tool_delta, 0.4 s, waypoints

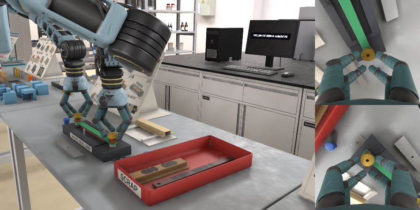R -128 313 833, 0 100 0, -99 0 14, 32, tips 18 -24 130, 19 24 131, -19 10 127, -19 -10 127. L -285 313 1025, 0 100 0, -97 0 -25, 32, tips 18 24 130, 19 -24 131, -19 -10 127, -19 11 127. Base. Camera 1232, 0 27 96, 100 0 0

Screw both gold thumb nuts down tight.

R512517499500500363501t500500501i500500500m500513504r500487504 L511518500500500363501t501500500m500487504r500513504 B500500500
